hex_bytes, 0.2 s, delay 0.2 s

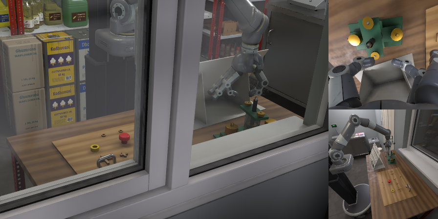R 332 652 1536, 0 100 0, -98 0 -18, 41, tips 0 -33 158, 30 121 159, 0 31 160, -30 118 163. Base. Camera 1641, 2 43 90, 100 -6 0

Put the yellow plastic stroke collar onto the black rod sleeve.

837989844800800800BB88008008008008008008008008008008127EC800800800
